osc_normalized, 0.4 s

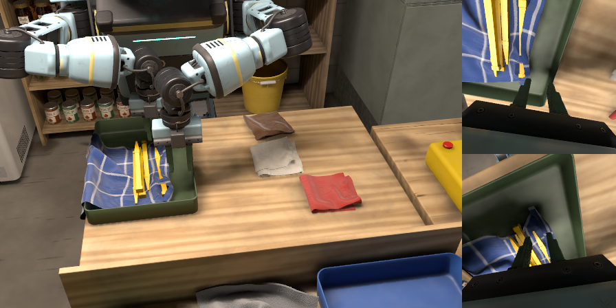R 358 -43 59, 7 3 -100, 12 99 4, 30. L 527 12 83, 9 -1 -100, 1 100 -1, 33. Base. Camera 1440 21 832, -78 10 -62, 14 99 -1

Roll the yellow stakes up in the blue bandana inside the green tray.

[-0.111, 0.075, -0.068, -0.004, -0.025, -0.072, 0.46, 0.006, -0.150, -0.121, -0.006, 0.002, -0.001, 0.46, 0.000, 0.000, 0.000]
